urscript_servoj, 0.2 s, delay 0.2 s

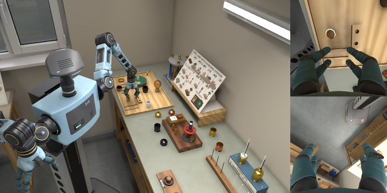R joints 37 134 -9 116 -43 102 103, 270 -389 425, 0 0 -100, 0 100 0, 112, tips 19 -66 131, 19 66 131, -19 66 131, -19 -66 131. L joints 32 144 -104 119 -52 30 -11, 40 566 91, 1 -1 -100, 73 68 0, 38, tips 19 27 131, 19 -27 131, -19 -27 131, -19 27 131. Torso joints 767. Base. Camera 867 -657 1175, -41 69 -59, 86 51 0
servoj([0.6448, 2.3307, -0.1536, 2.0247, -0.7456, 1.7862, 1.8008]) # right
rq_move(0) # right
set_thumb([0.019, -0.066, 0.131]) # right
set_index([0.019, 0.066, 0.131]) # right
set_middle([-0.019, 0.066, 0.131]) # right
set_ring([-0.019, -0.066, 0.131]) # right
servoj([0.5609, 2.5137, -1.8068, 2.0797, -0.8999, 0.5253, -0.1969]) # left
rq_move(168) # left
set_thumb([0.019, 0.027, 0.131]) # left
set_index([0.019, -0.027, 0.131]) # left
set_middle([-0.019, -0.027, 0.131]) # left
set_ring([-0.019, 0.027, 0.131]) # left
set_torso([0.767])
set_base([0.000, 0.000, 0.0000])

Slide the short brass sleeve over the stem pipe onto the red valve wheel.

servoj([0.6190, 2.4861, -1.9304, 1.9993, -0.8653, 0.5057, -0.2302]) # left
set_index([0.019, -0.028, 0.131]) # left
